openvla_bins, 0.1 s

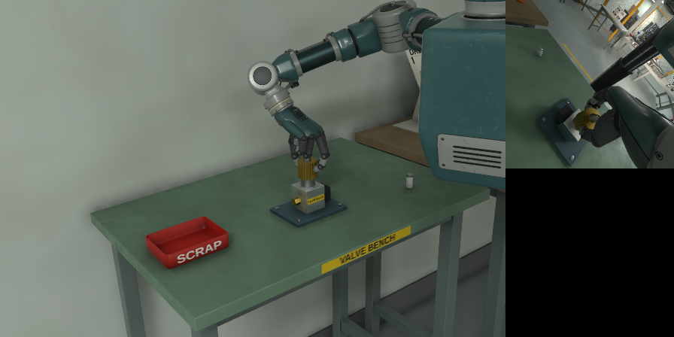R 128 -11 1314, 5 93 36, 82 16 -55, 34, tips 15 23 124, 24 71 125, 6 74 125, -10 42 56, -22 42 51. Base. Camera 604, -6 -93 -37

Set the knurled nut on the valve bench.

127 128 128 126 96 115 53 128 128 128 128 128 128 128 128 128 128 128 128 128 128 128 128 128 128
